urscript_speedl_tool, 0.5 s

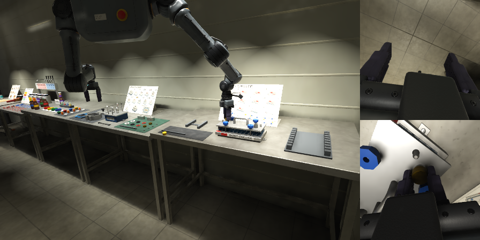R 278 401 1244, 2 100 0, -23 0 97, 27. L -633 246 1401, 0 100 0, 94 0 -33, 94. Base. Camera 505, -2 30 95, 100 8 0

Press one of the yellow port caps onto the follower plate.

speedl(in_tool([0.000, 0.000, -0.010, 0.00, 0.00, 0.00]), a=5) # right
rq_move(152) # right
speedl(in_tool([0.000, 0.000, 0.000, 0.00, 0.00, 0.00]), a=5) # left
rq_move(0) # left
set_base([0.000, 0.000, 0.000])
